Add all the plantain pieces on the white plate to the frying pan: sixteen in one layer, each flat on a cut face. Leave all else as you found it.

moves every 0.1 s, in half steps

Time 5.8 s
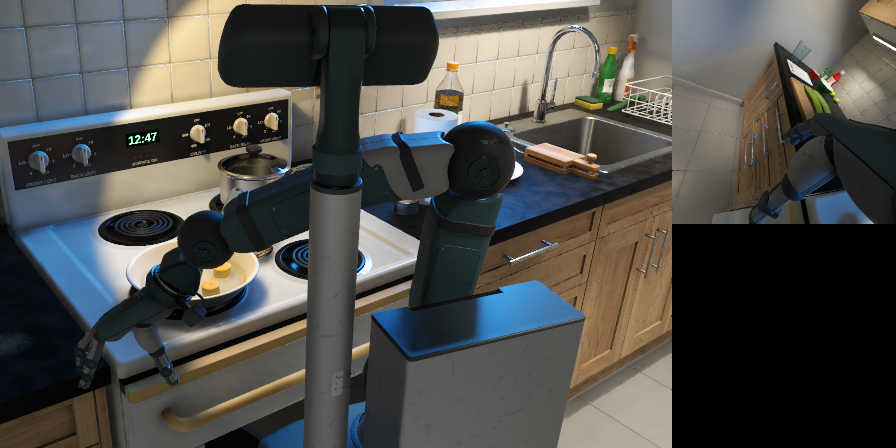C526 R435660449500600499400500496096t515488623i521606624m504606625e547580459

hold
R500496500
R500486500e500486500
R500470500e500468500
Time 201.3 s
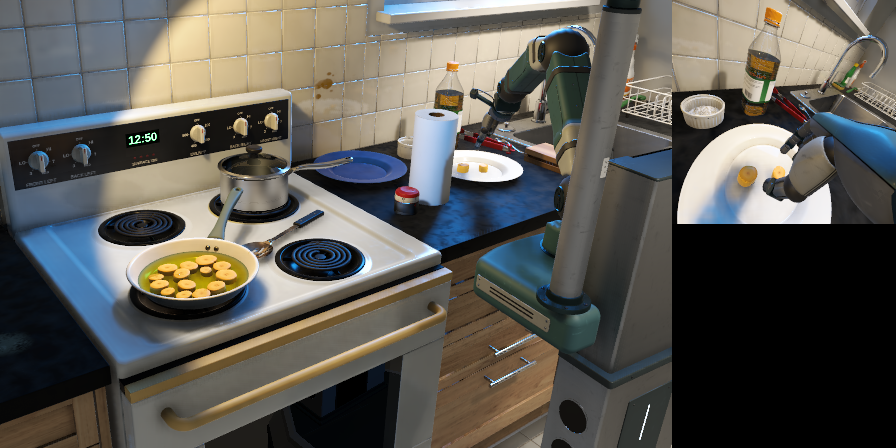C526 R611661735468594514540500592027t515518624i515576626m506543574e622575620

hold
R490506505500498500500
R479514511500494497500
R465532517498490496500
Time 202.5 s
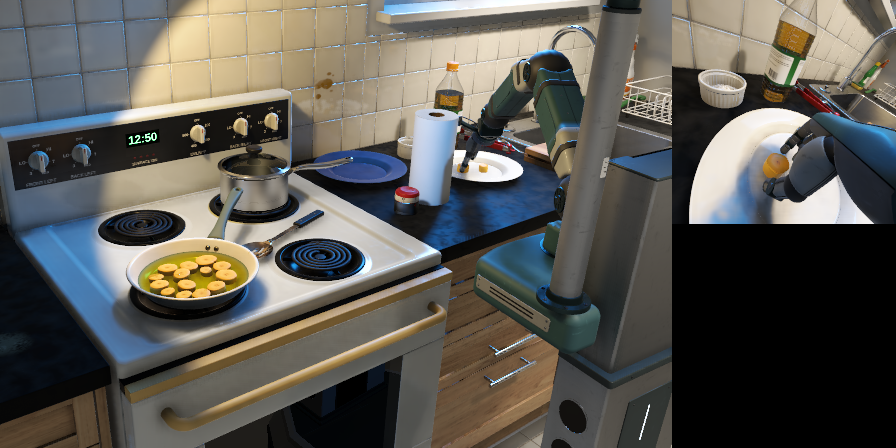C526 R603681739470595510532500595027t515518624i515576626m506543574e618588629

hold
hold
Rt500506500i500494500
hold
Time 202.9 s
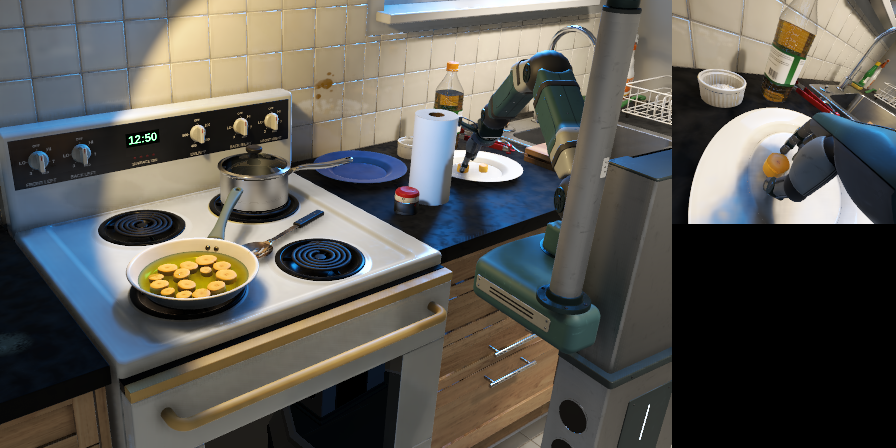C526 R603681739470595511533500595023t515521624i515574626m506543574e618588629

Ri500494499
Rt500504500i500494499
Rt500503500i500495500
Rt500503500
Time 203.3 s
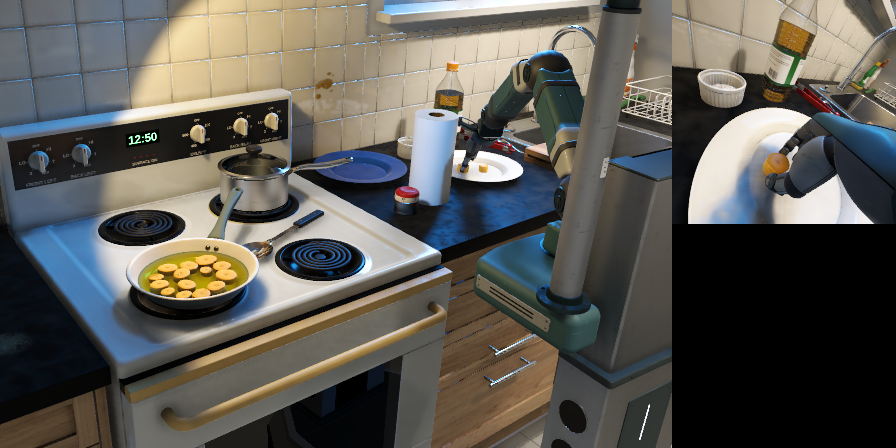C526 R603681739470595511533500595017t515524624i515569626m506543574e618588629

Ri500498500m500500499
Rt501505499i501495499m500500497
hold
Rt501508498i501493498m500500497
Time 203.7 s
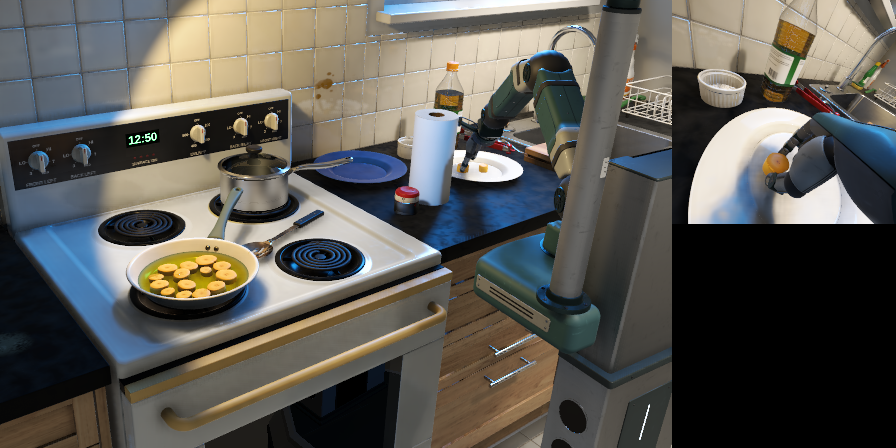C526 R603681739470595511533500595016t515525624i516568626m506543572e618588629

Rm500500497
Rt500507499m500500497
Rm500500497
R500498500
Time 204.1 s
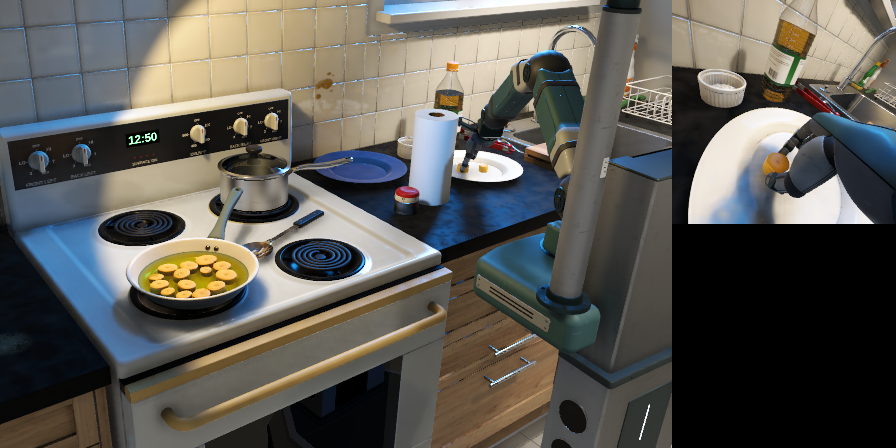C526 R603681739470595511533500595015t515525624i516568625m506544568e618588629

R500488500m500500497
R499472499
R491452497
R481436496500496500500m500501499
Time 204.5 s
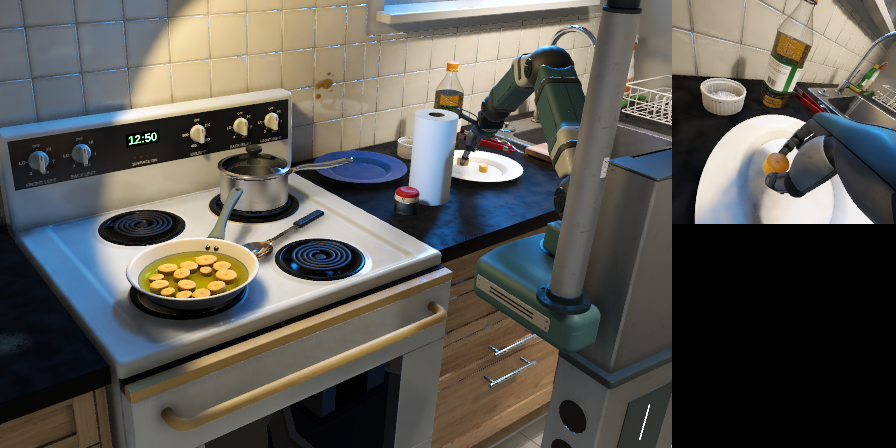C526 R601674739469595510532500595015t515525624i515568625m506544565e618586627

R462420497500494500500
R445414501500492500500
R434412504500490500500
R425412504500488500500
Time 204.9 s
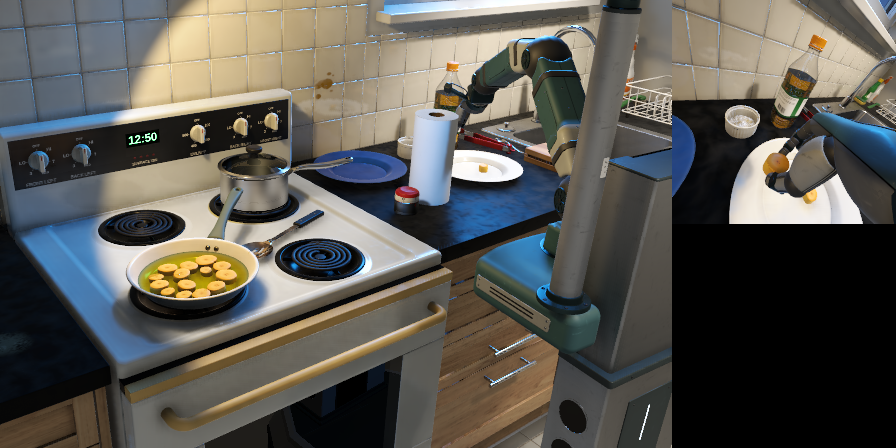C526 R590656739469595509526500597016t515525624i515568625m506544565e614580623

R422414504500488500500
R421416503500488500500
R418420500500488500500
R415424497500488500500
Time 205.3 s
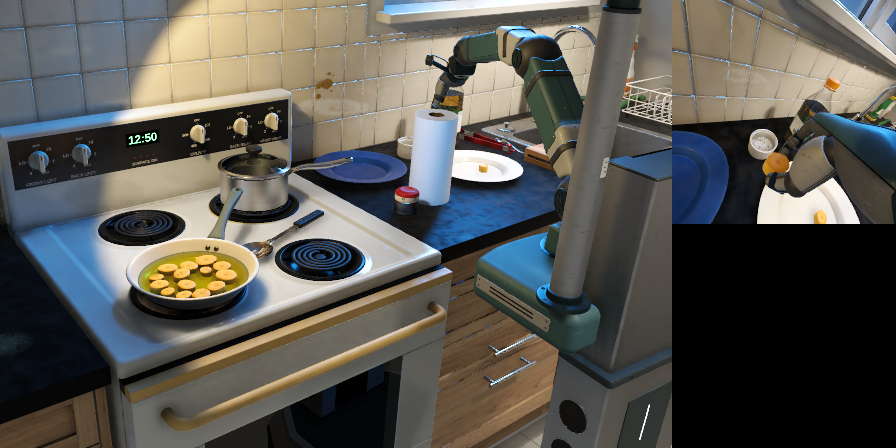C526 R573638739468595506517500599016t515525624i515568625m506544565e609579622

R412426495500488500500
R412428489500488500500
R409434478500486500500
R410444465500486500500
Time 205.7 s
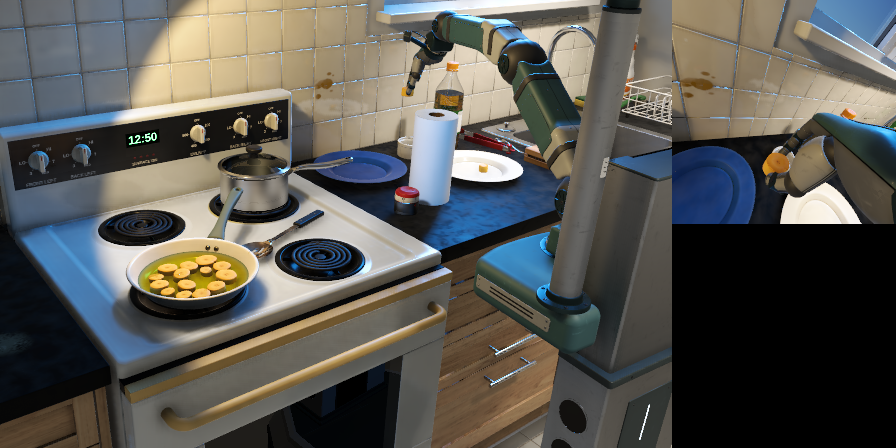C526 R555624736468595503507500600016t515525624i515568625m506544565e602582622

R413460446500486500500
R418476429500486500500
R430498413500486500500
R443516403500486500500
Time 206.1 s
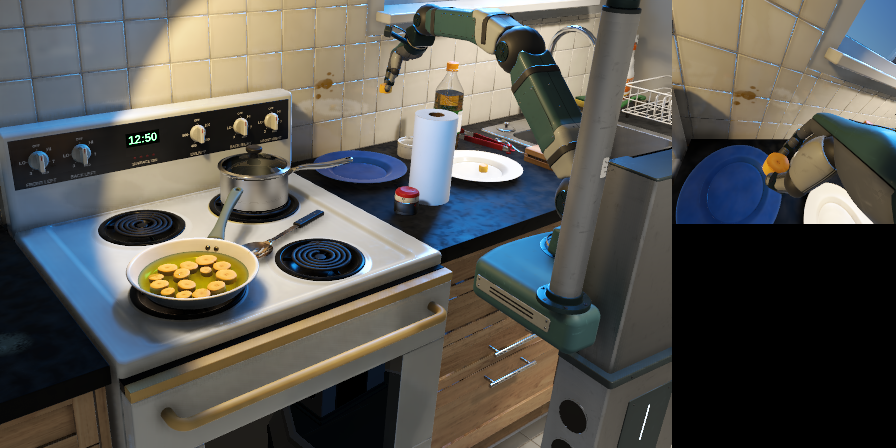C526 R539621720468595499497500600016t515525624i515568625m506544565e597574613

R455530398500488500500
R462536397500488500500
R467540398500488500500
R467542398499488499500
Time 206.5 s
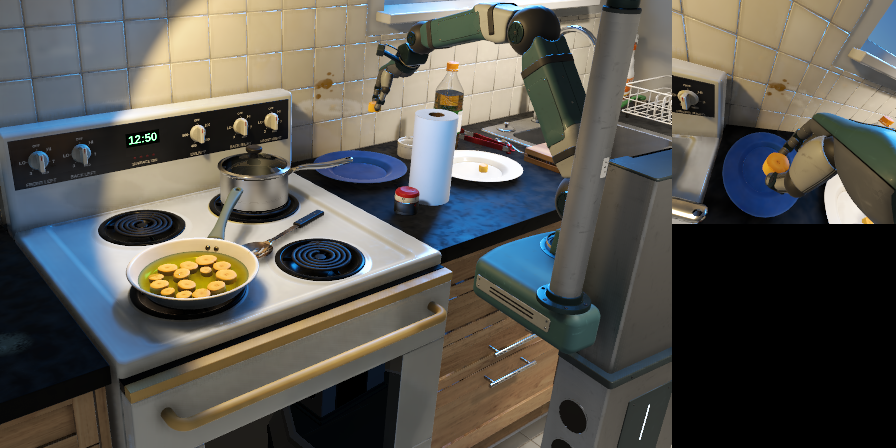C526 R532628699468595497488499599016t515525624i515568625m506544565e599562599

R465542399499486499500
R463540399499486499500
R458534398499484499500
R451528400500482500500
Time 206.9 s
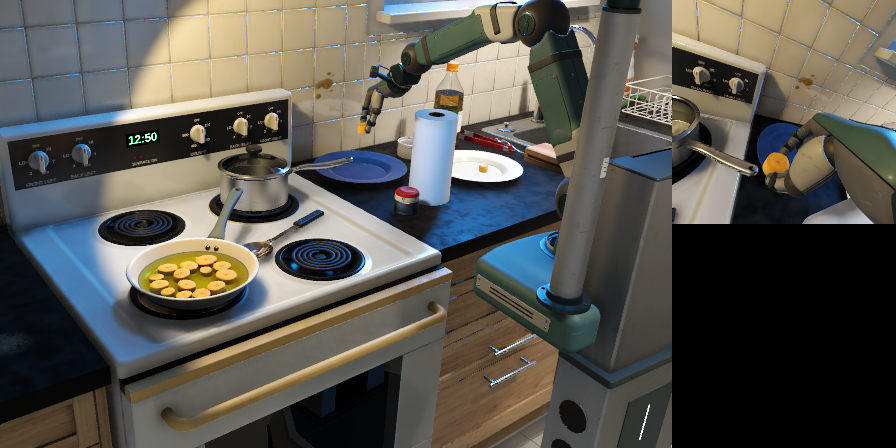C526 R524636678469595493477499597016t515525624i515568625m506544565e599556589

R444522401500482500500
R439518402497480500500
R434512403499480499500
R433508405500478500500
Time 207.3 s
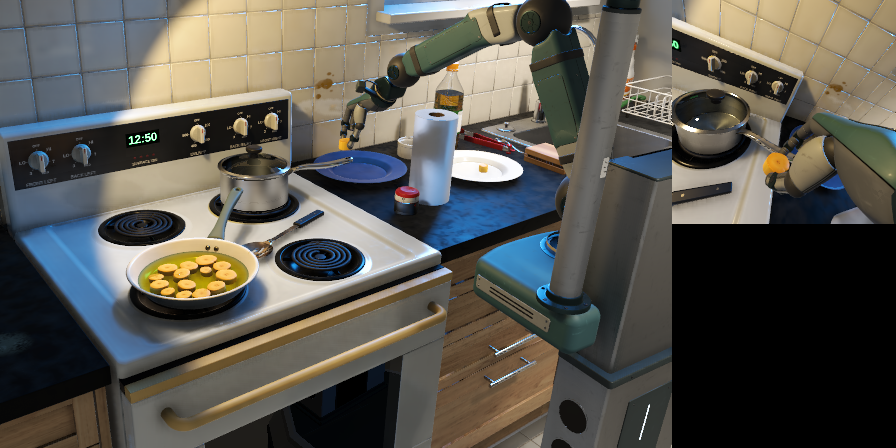C526 R512640658470595489463500593016t515525624i515568625m506544565e598554582

R432506406500478500500
R430504405499478501500
R429506403499480501500
R432508403499478501500
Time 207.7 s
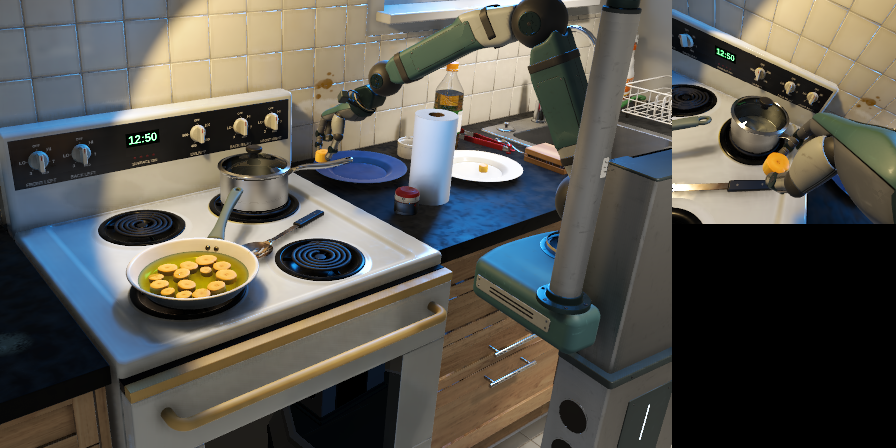C526 R498641638472595484449499586016t515525624i515568625m506544565e595554577

R434510403499478499500
R436512402499478499500
R437514400500478500500
R441516399499478501500
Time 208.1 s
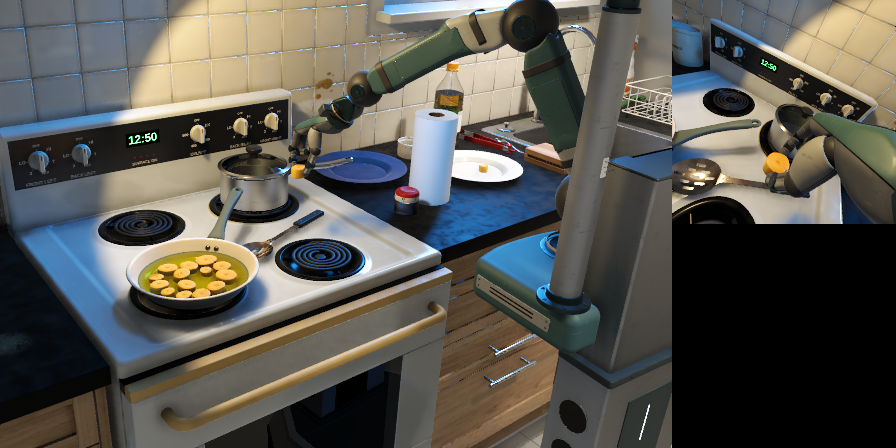C526 R485644618476595480435500576016t515525624i515568625m506544565e589555573

R443518397499480501500
R443520397499480501500
R443520400500480500500
R443522400500480500500
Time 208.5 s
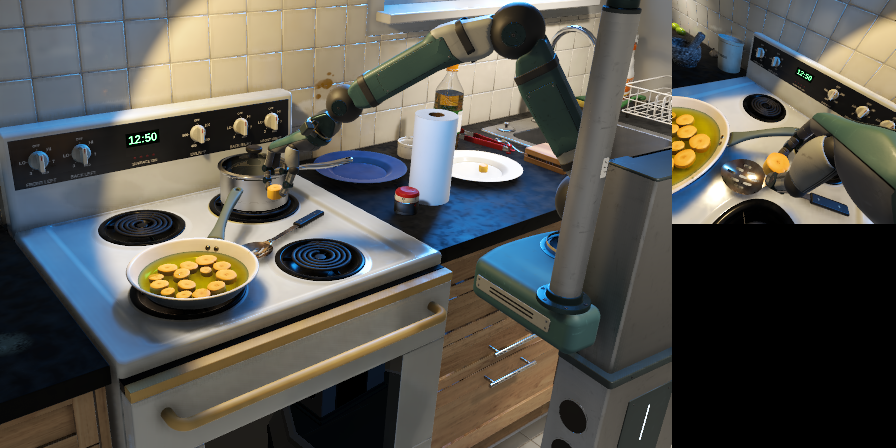C526 R473648597479595476425500566016t515525624i515568625m506544565e583557569

R444522399500480500500
R443524400499480501500
R441524402499482501500
R443526403499482501500t501507499
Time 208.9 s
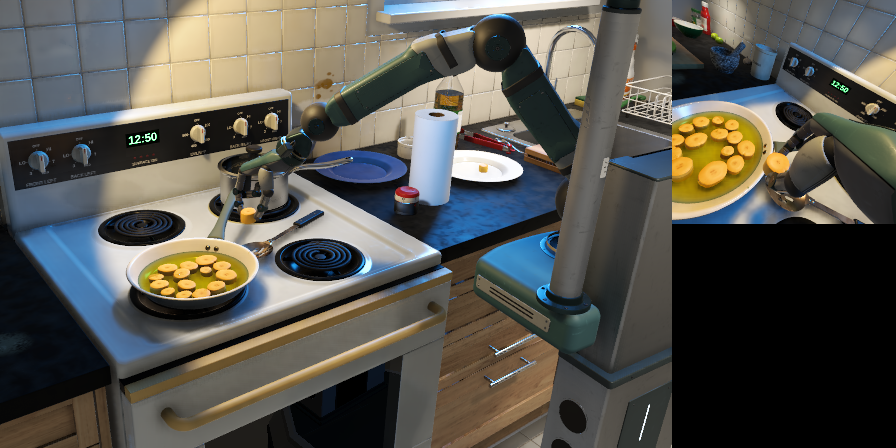C526 R461654577483595473416500555016t515525624i515568625m506544565e574562565

R446524411500484500500
R451522421500486500500
R458520436499488501500
R467520450500492503500
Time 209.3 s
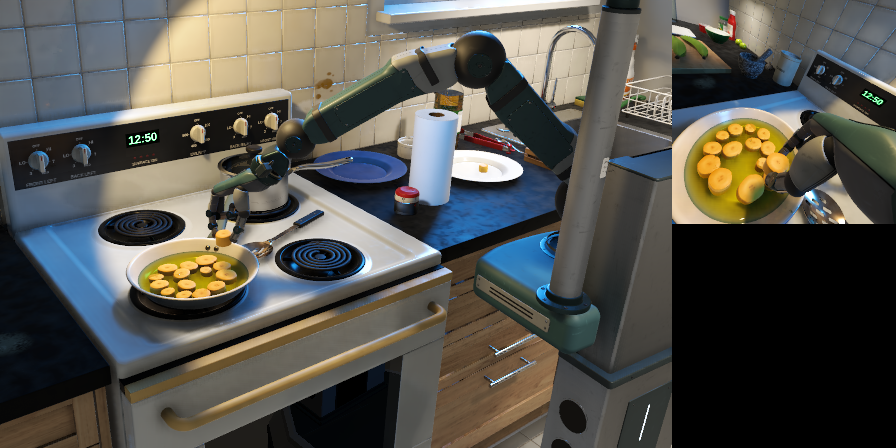C526 R451658562486595472411500546016t515525625i515568625m506544565e565569560

R479514467499494501500
R488508481
R494504492
hold
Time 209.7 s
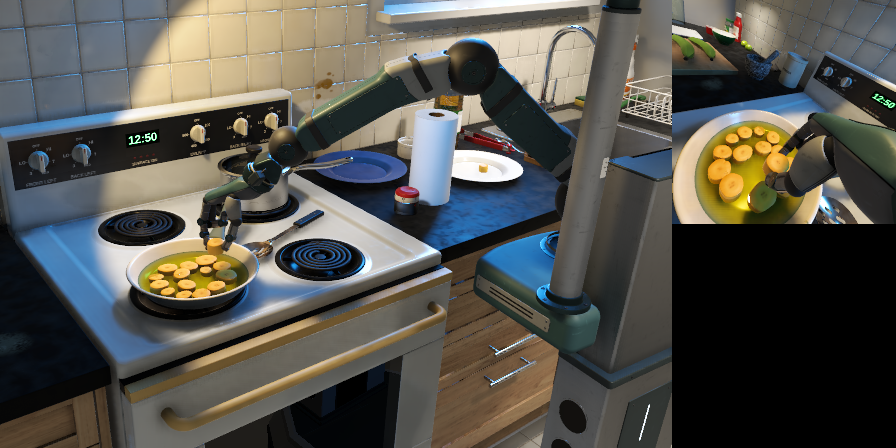C526 R449660558486595471411500545016t515525625i515568625m506544565e562572559

hold
hold
hold
R496506493500498500500
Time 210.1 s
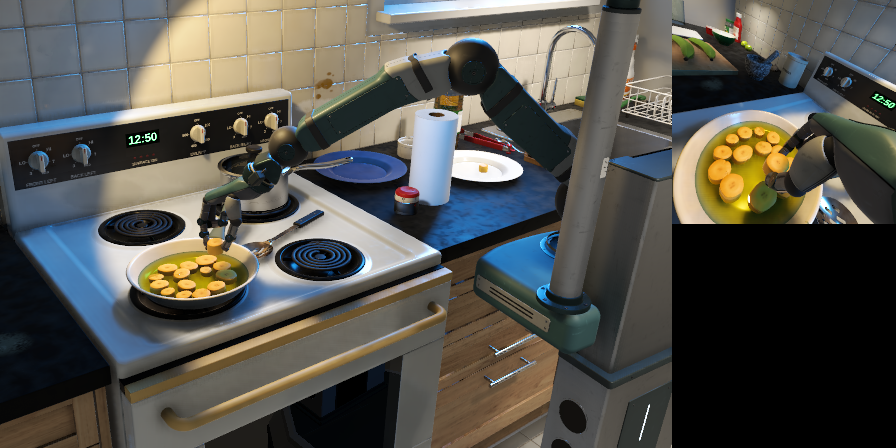C526 R449660558486595471410500545016t515525625i515568625m506544565e562572559

R490512485
R482528478500496500500
R479540475501496501500
R484550482501496501500
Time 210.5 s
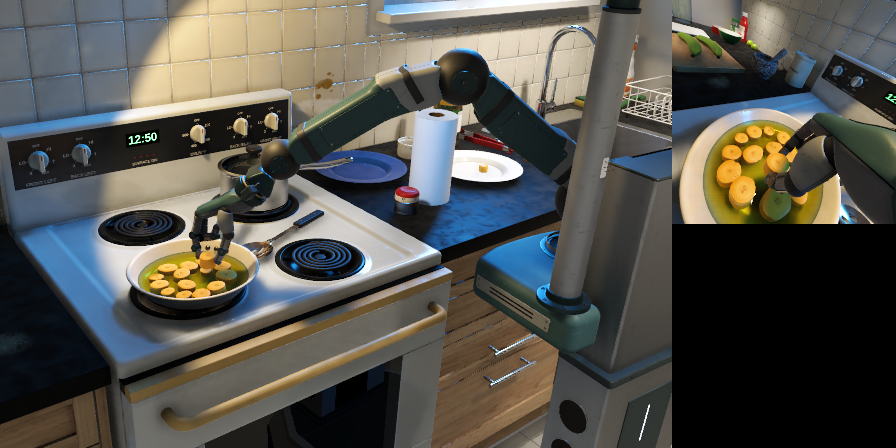C526 R445667553486595471409500542016t515525625i515568625m506544565e558576557

R491552489
R498546496
R500536500
R501524501
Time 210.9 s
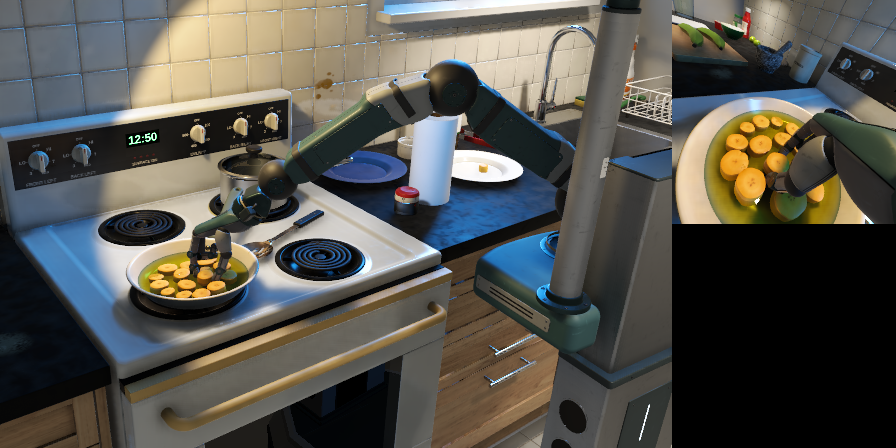C526 R444676553487595471409500541016t515525625i515568625m506544565e554581557

R500514500
R500506500t500504499i500496499m500500502
Rt500500499i500501500m500500506
Rt500497500i500504500m500498506
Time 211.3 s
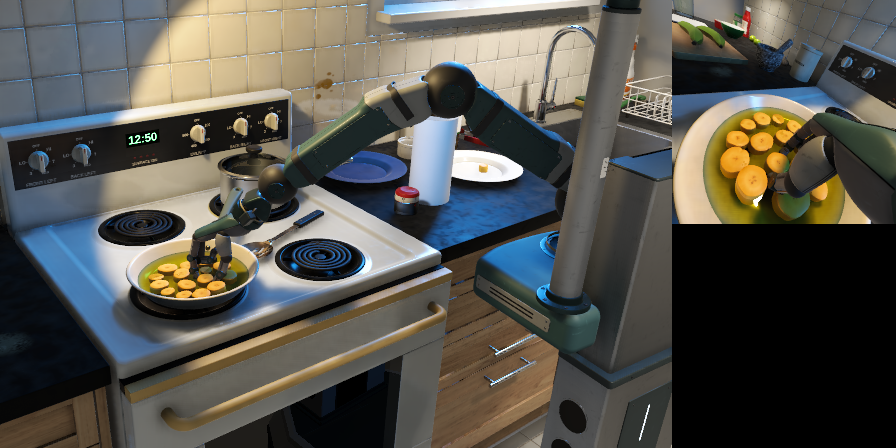C526 R444677552486595471409500541017t515525624i515569625m506544569e554582557

Rt500496500i500504500m500498505
Rm500499504
Rt500498500
hold
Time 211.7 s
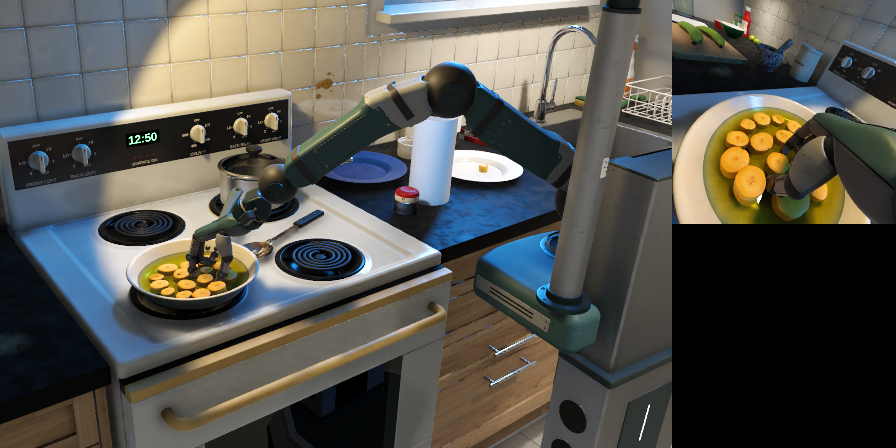C526 R444677553486595471409500541021t515521624i515573625m506542573e554582557

Rm500501501
hold
hold
R500488500
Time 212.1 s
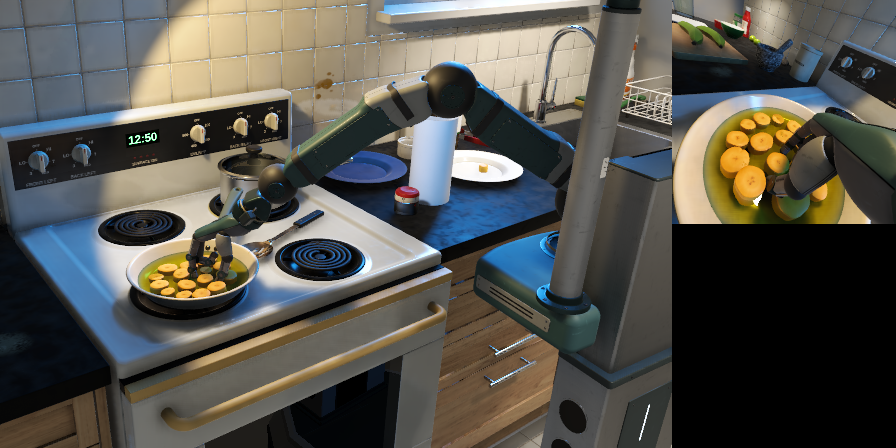C526 R444677553486595471409500541022t515521624i515573625m506543574e554582557

R501472501
R504450504
R512434511500502500500t500499500i500501500
R529424527500506500500
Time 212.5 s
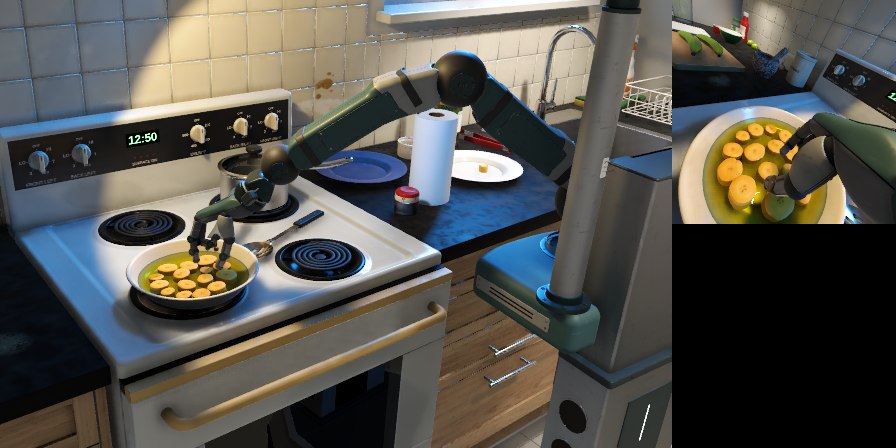C526 R446666554486595471409499542022t515521624i515573625m506543574e557577557

R547422546500508500500
R562432560500510500500
R570446568501512499500
R575458572501512499500
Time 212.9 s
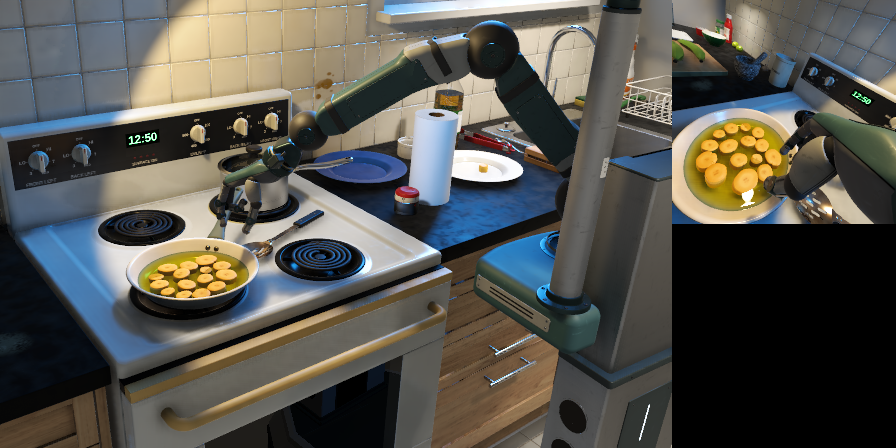C526 R459653567483595472413499549023t515520624i515574625m506543574e570564561

R579464576501514499500
R582468579503514497500
R581470581504512496500
R579472579506512497500
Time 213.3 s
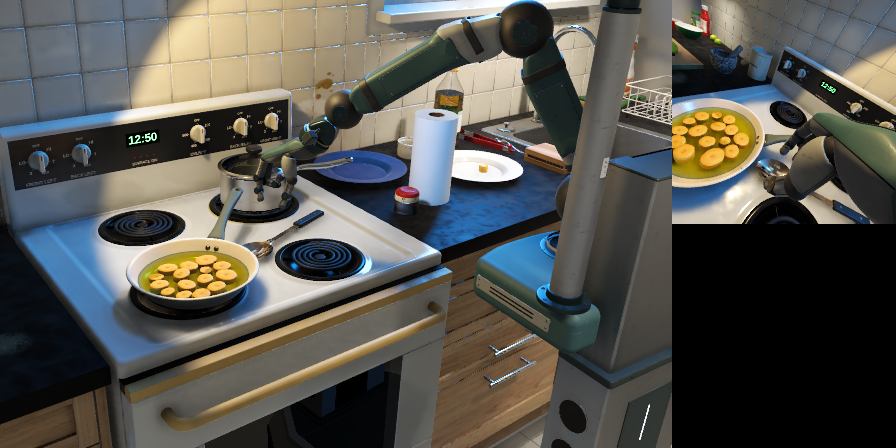C526 R476646583482595476418499557023t515520624i515574625m506543574e584556564

R579472579506512497500
R579470579506512497500
R579470579505512494500
R581470581505512494500
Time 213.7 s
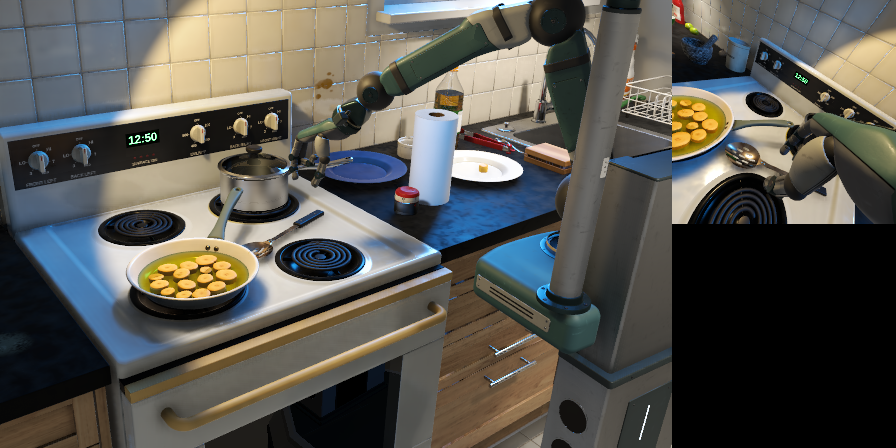C526 R492639599482597481423498564023t515520624i515574625m506543574e598550565

R579468582507512496500
R579468582508512494500
R579470582507512493500
R581470581507512493500
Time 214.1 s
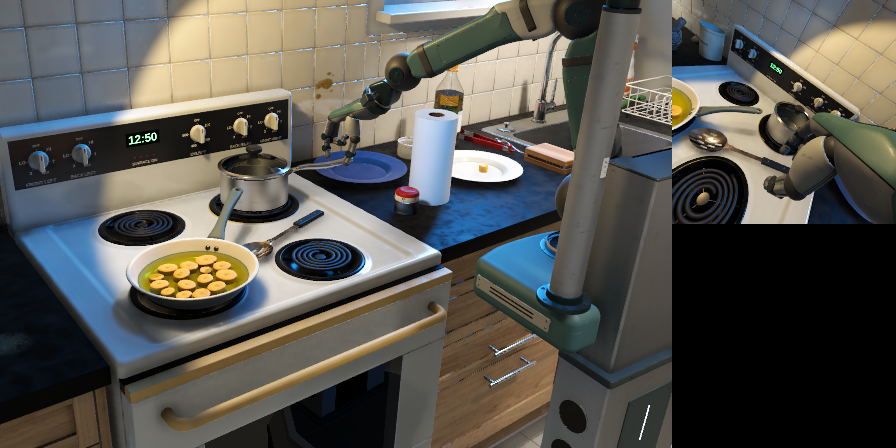C526 R509633615484598487429498571023t515520624i515574625m506543574e608547564

R581470581507514493500
R581470584507514493500
R581470584507514493500
R581470584507514493500
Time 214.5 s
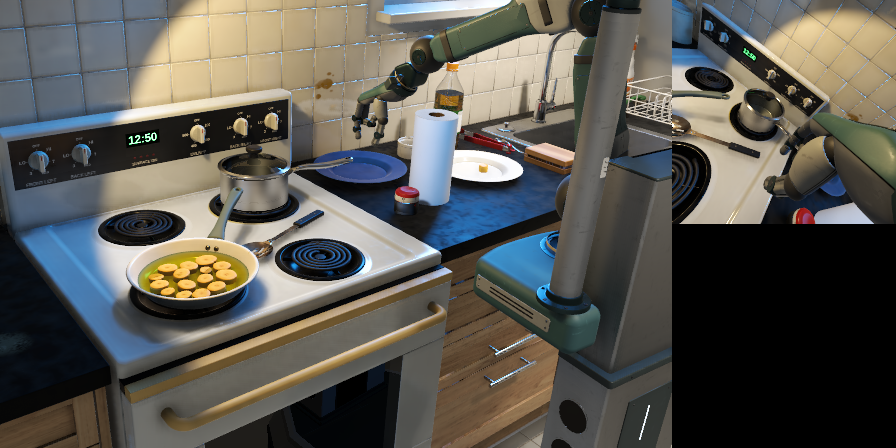C526 R525627631487599493437497577023t515520624i515574625m506543574e616546562

R581470584507514493500
R582470585505514491500
R582472585505512491500
R582474585505512491500
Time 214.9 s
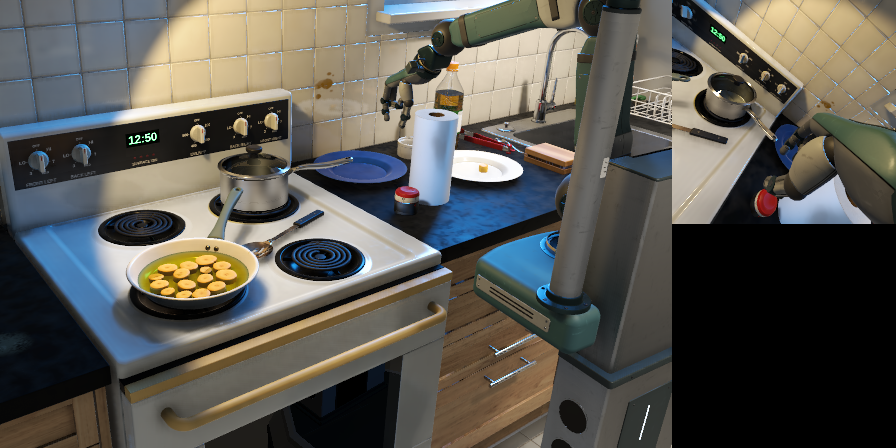C526 R542621648492600498444497583023t515520624i515574625m506543574e619546561

R584474583505514491500
R584474583505514491500
R585474585504512490500
R585476585504512490500
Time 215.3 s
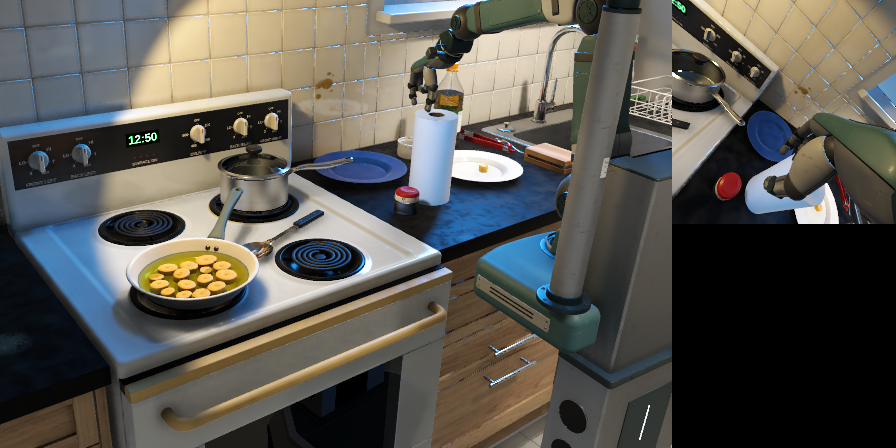C526 R558615664499600501452498588023t515520624i515574625m506543574e618546564

R586478583503514491500
R586484583503514491500
R586488583503512491500
R585494585503512491500
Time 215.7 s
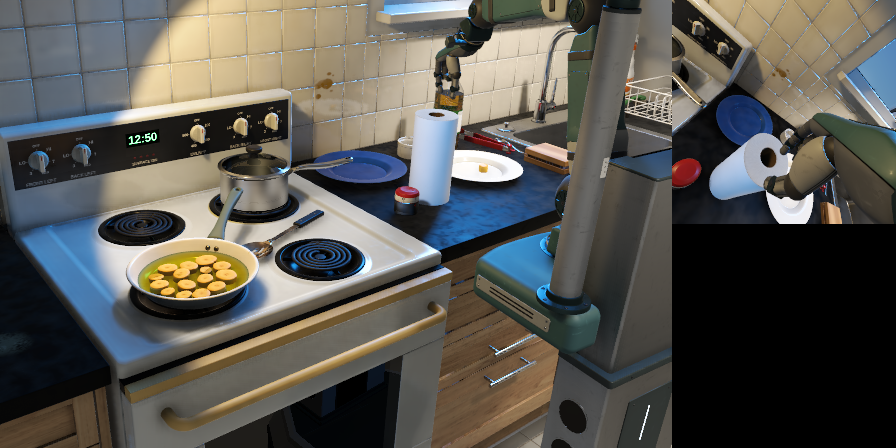C526 R575612681504600502461500592023t515520624i515574625m506543574e617547571

R584502586504512493500
R581514586503510494500
R578524586501510493500
R572538584500510494500
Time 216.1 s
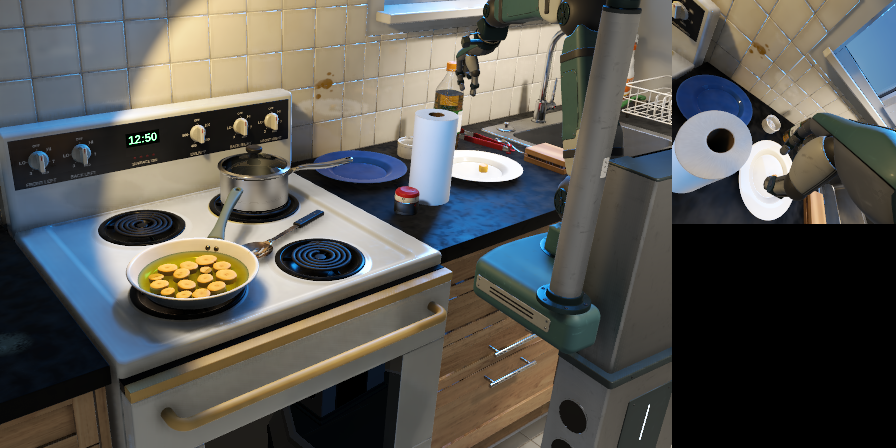C526 R591615699509600502468501595023t515520624i515574625m506543574e617551584

R567550581501510496500
R559562580503508497500
R554570577503506497500
R548576575501506499500
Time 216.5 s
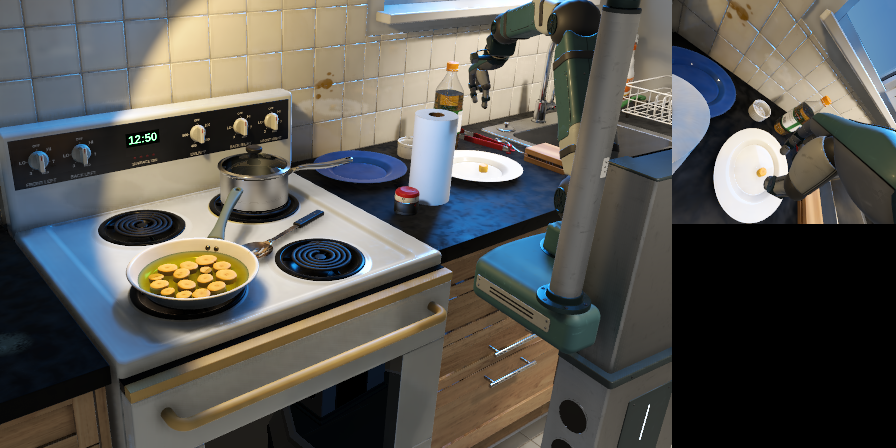C526 R603628715511599502474501596023t515520624i515574625m506543574e618558599

R543582571501506499500
R541586568501506499500
R538586565501506499500
R532582560501506501500
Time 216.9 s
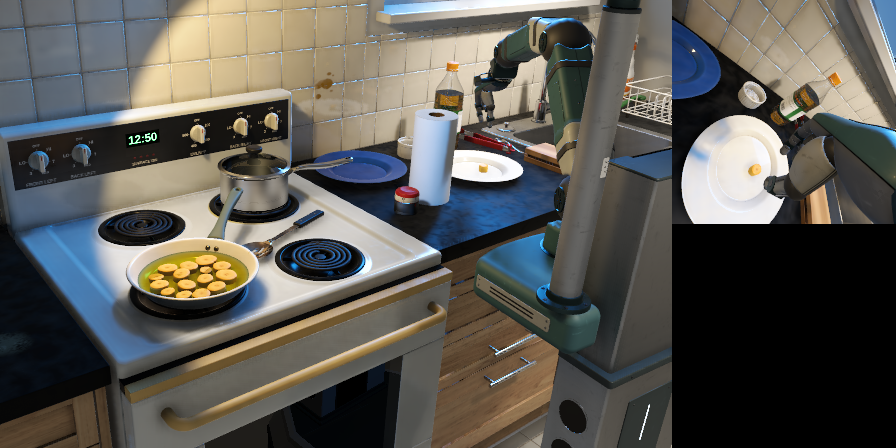C526 R612646729512599501478502598023t515520624i515574625m506543574e620569614

R527576553501506501500
R523562543
R518548533501502499500
R515530522503502500500
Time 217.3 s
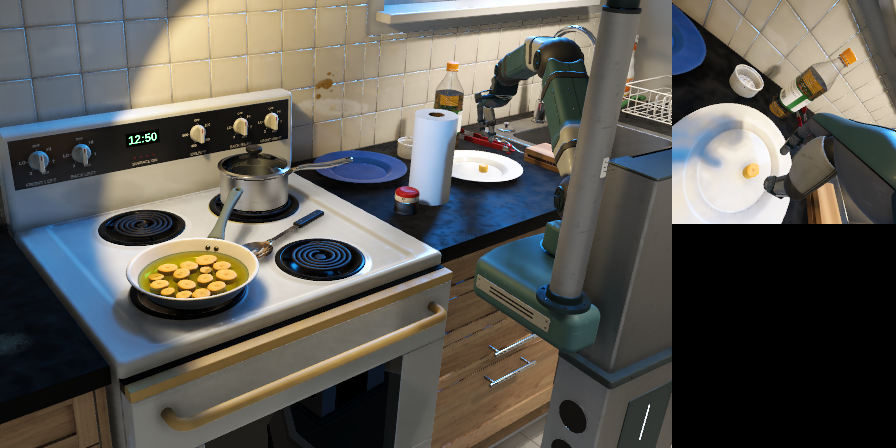C526 R616658738512599501481502598023t515520624i515574625m506543574e621581624

R510518512
R504506507
R501502501500500500500
hold
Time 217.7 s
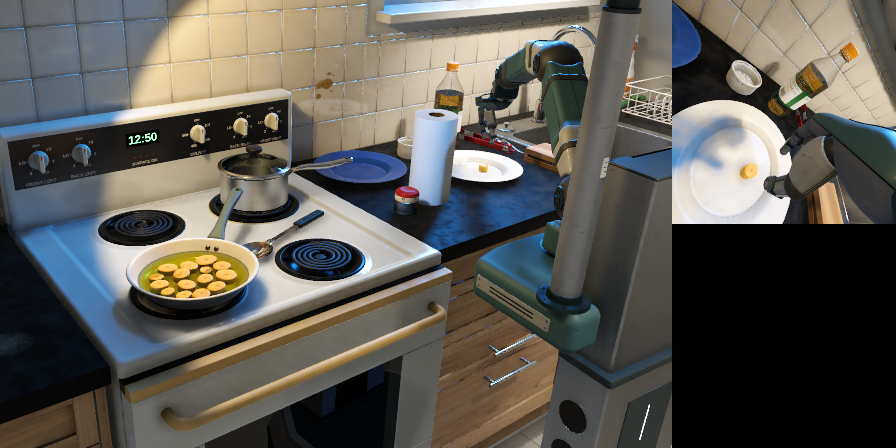C526 R617660739512599501482501598023t515520624i515574625m506543574e622583626

hold
hold
R499504501501498499500
R499508501501494496500
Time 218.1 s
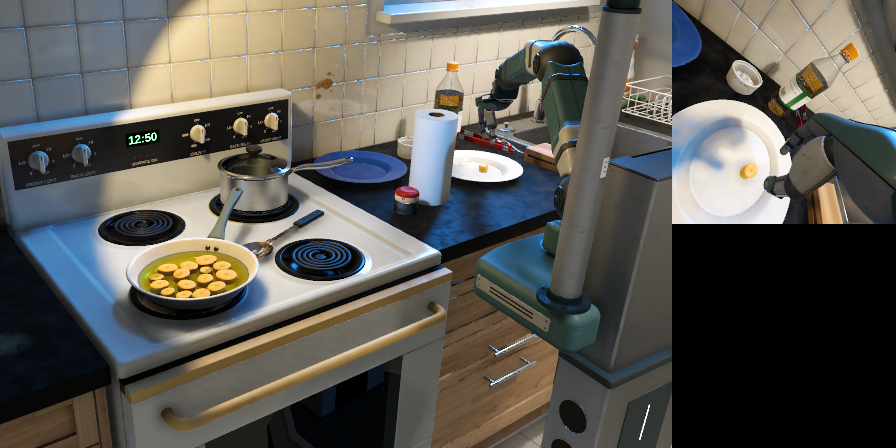C526 R617660739513599502480500598023t515520624i515574625m506543574e622583626

R497516503503488491500
R499524504504484487500
R499542504505482486500
R497558503505482488500
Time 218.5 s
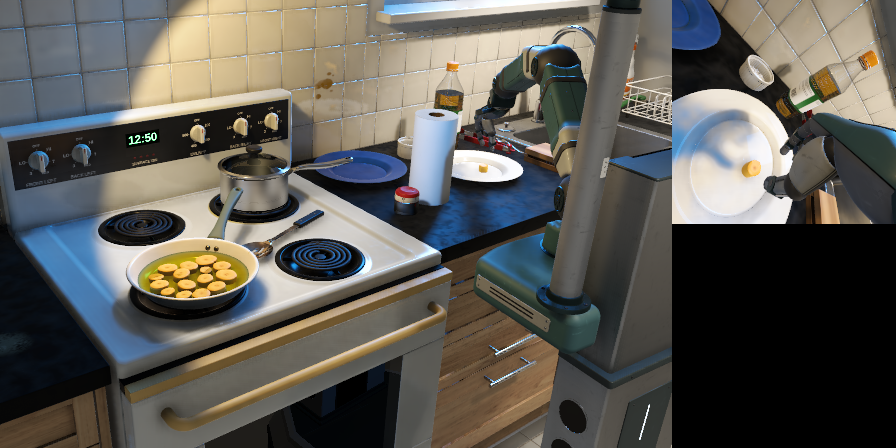C526 R617667740521598507469500595023t515520624i515574625m506543574e621585627

R497562503503488491500
R499558501501494496500
R500548500
R500538500
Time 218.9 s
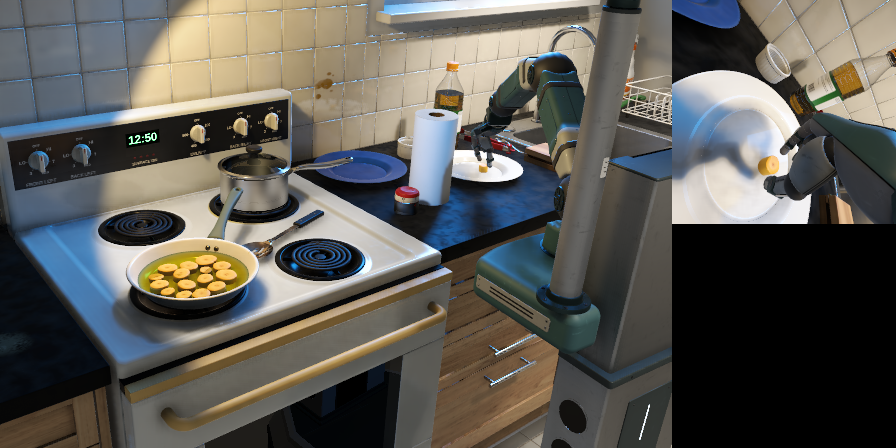C526 R617678741524597509465500594023t515520624i515574625m506543574e621589630

R500526500
R500516500
R500506500
hold
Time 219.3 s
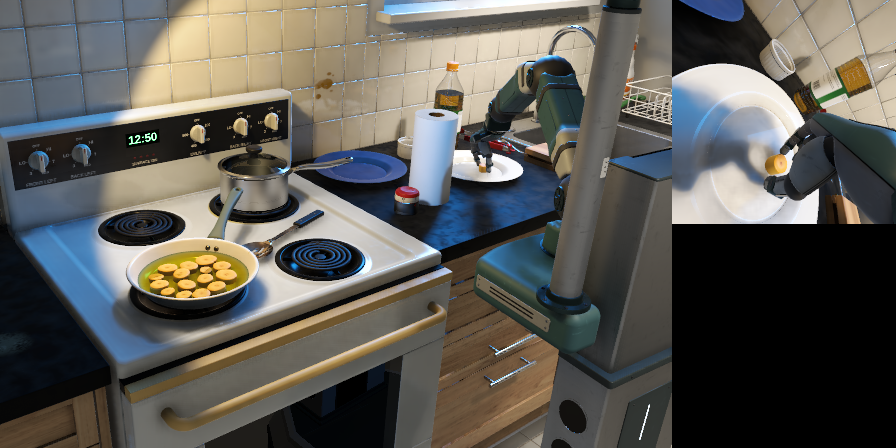C526 R617681741523597509465500594023t515520624i515574625m506543574e621591631

Rt500505500i500496500
R500500500
Rt500505500i500496500
Rt500504500i500496500
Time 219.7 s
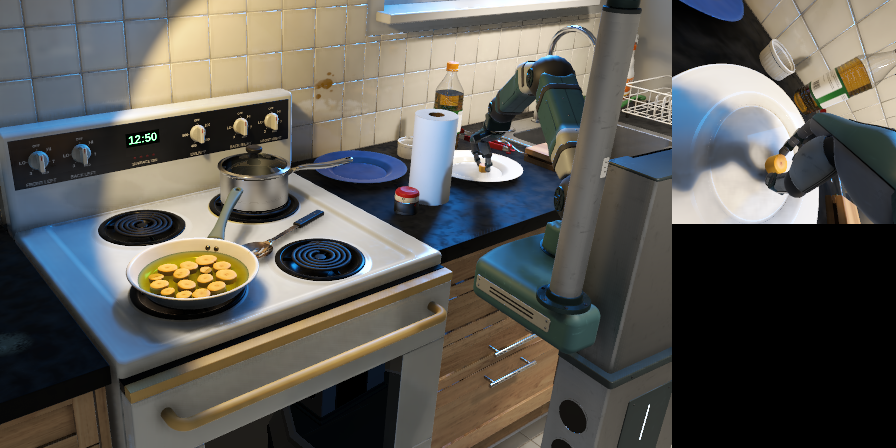C526 R617681741523597509465500594016t515526624i515570625m506543574e621591631

Rt500504500i500496500
Rt500504500i500496500
Rt500504500i500495500
Rt500502499i500497499
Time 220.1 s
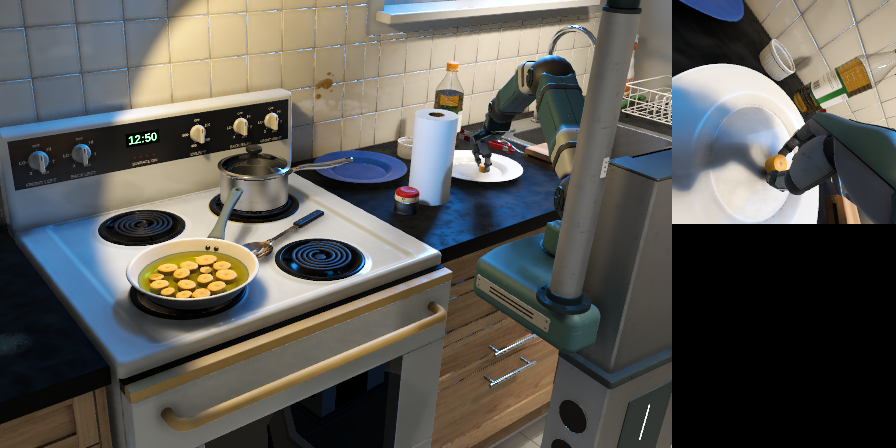C526 R617681741523597509465500594012t515528625i515567626m506543574e621591631

Rt501506498i501494498m500500497
hold
Rt501507499i501494499m500500497
Rm500500497
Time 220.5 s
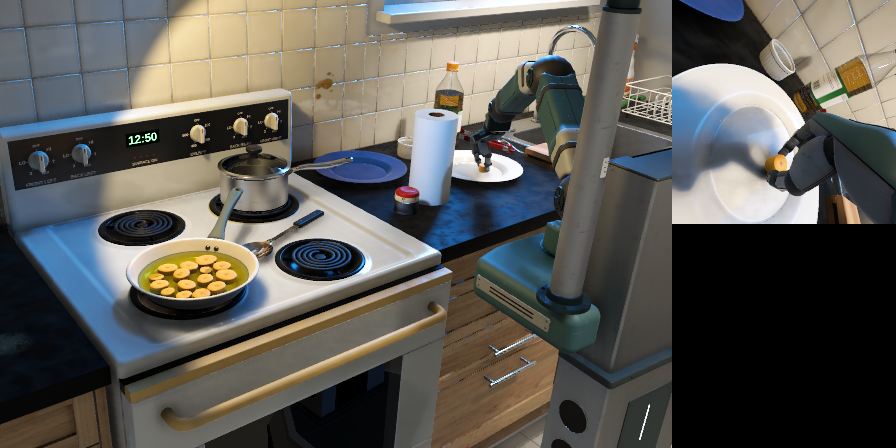C526 R617681741523597509465500594011t515529624i516567625m506543571e621591631

Rt500506499m500500497
Rm500500497
hold
R500498500m500500497
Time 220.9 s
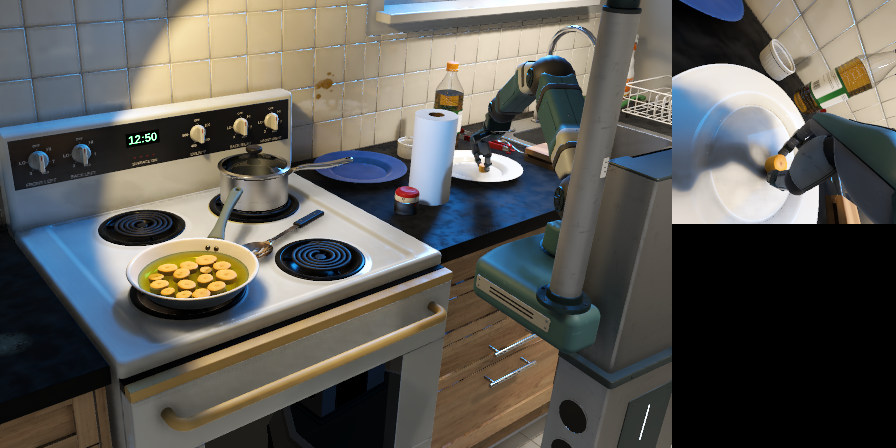C526 R617681741523597509465500594011t515529624i516567625m507544568e621591631

R500488500
R499474499
R497454489i500493498m500501498
R495440476
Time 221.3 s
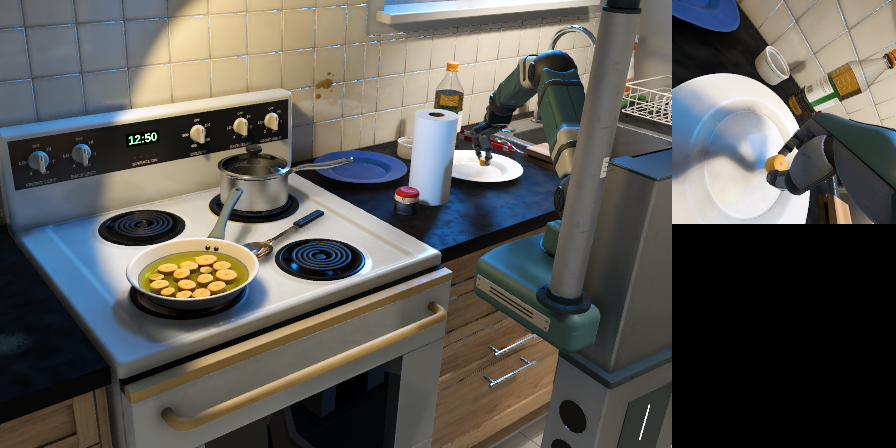C526 R616674739523597509465500594011t515529624i515566625m507544565e621588629

R497432453
R499430431
R501434414
R502442404
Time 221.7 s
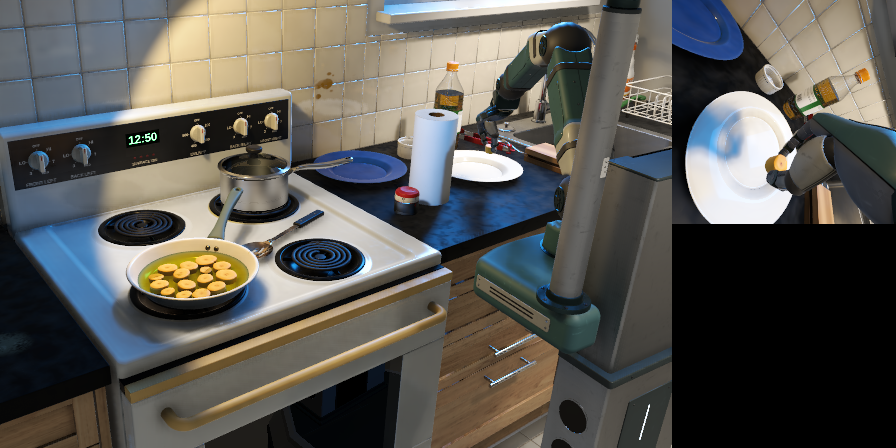C526 R616660724523597510465499594012t515529624i515566625m507545564e621572617

R502450401499498499500
R502452398
R496456395
R492460394497498500500
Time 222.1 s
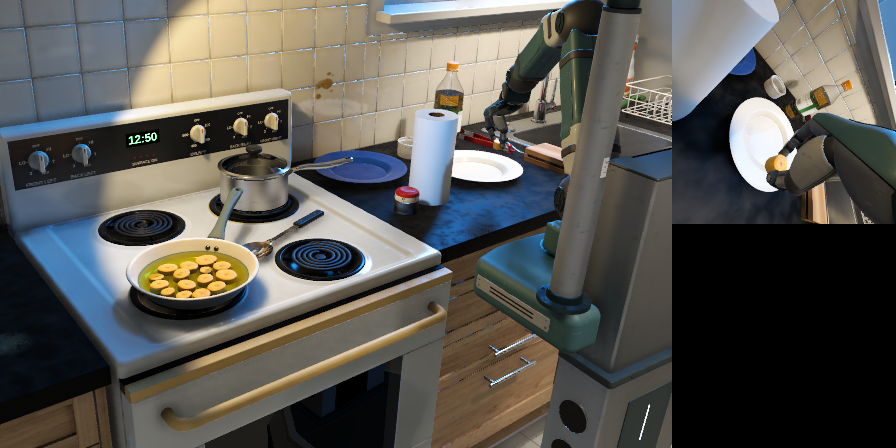C526 R616651703523597510464499593012t515529624i515566625m507545564e621557598

R486466394497496500500
R481470395497494500500
R469476395497492500500
R458480398499488501500
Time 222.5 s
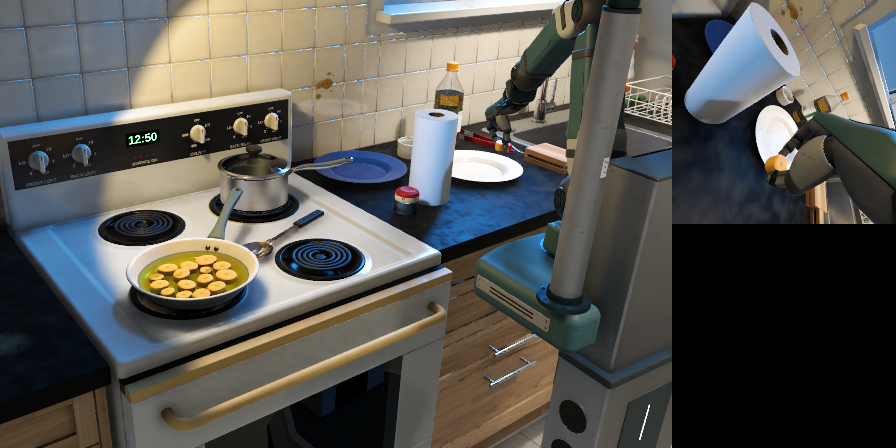C526 R611645681523597511459499591012t515529624i515566625m507545564e622548577

R446488403499486501500
R435492409497482500500
R425498413497478500500
R417502419497474500500
